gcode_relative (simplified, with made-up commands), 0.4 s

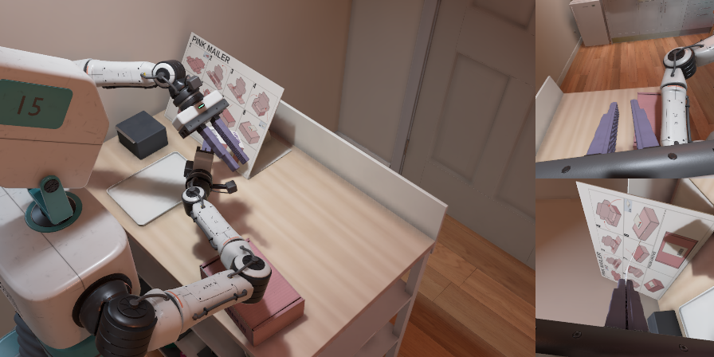R 595 230 176, 72 69 -8, -19 8 -98, 0. L 493 -22 331, 8 -81 -57, -99 -10 0, 22. Base. Camera -134 -788 1274, 48 51 -71, 73 -68 0

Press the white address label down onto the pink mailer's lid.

T1 G91 G1 X-0.6 Y0.2 Z-0.1 A0.0 B0.0 C0.0 S0.1
T2 G91 G1 X0.0 Y0.4 Z-0.1
M100 (base) 0.0 0.0 -9.9
